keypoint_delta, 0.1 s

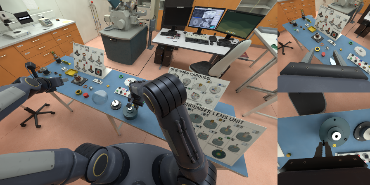R -16 634 379, 0 100 0, -91 0 41, 9. L -473 397 418, -20 58 79, 97 0 24, 66. Base. Camera 728, 0 77 64, 100 0 0

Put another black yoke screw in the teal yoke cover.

R500504500493499503508499497 L500500500 B500500500
